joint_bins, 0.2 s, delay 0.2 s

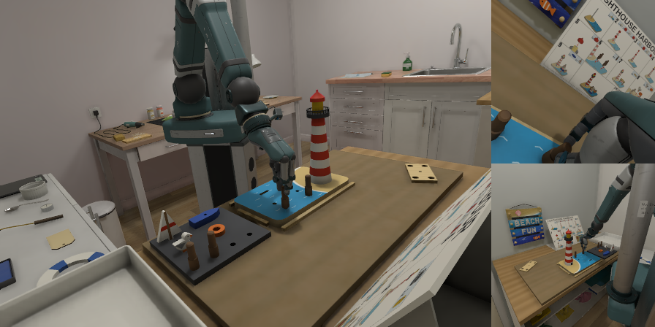R joints -49 30 116 -5 0, 412 422 950, 2 2 -100, 66 75 2, 3, tips 16 34 124, 16 58 126, 7 45 64. Torso joints 670. Base. Camera 1003 603 1239, -86 -39 -34, -37 92 -12

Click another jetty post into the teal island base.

128 129 128 128 128 0 128 128 128 128 128 128 128 128 128 128 128 128 128
